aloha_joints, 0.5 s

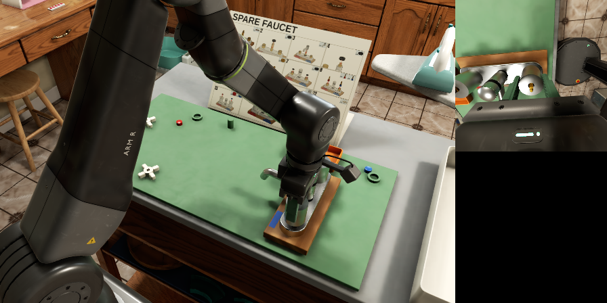R joints 16 40 96 0 45 70, 479 -189 97, 0 0 -100, -100 -7 0, 45. Torso joints 491. Base. Camera -39 -360 715, 63 41 -66, 55 -84 0
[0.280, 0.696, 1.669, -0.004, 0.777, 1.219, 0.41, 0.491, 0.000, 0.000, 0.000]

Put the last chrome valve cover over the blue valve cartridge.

[0.281, 0.709, 1.671, -0.004, 0.762, 1.219, 0.32, 0.491, 0.000, 0.000, 0.000]
